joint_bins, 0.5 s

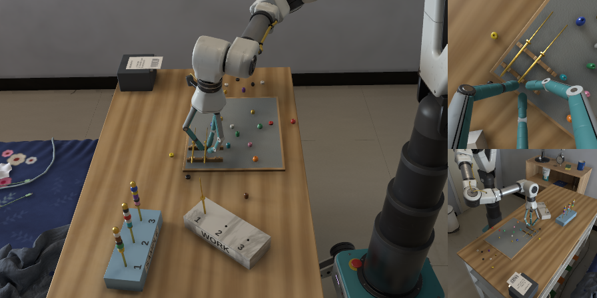R joints 54 39 -76 109 55 -92 -116, 537 -155 867, 9 -7 -99, -100 -5 -8, 13, tips 0 -13 200, 11 7 200, -11 7 199. Torso joints 460. Base. Camera 552 836 1729, -4 -75 -66, -100 9 -4

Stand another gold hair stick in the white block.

125 133 138 117 145 133 133 18 128 128 128 128 128 128 128 128 128 128 128 128 128
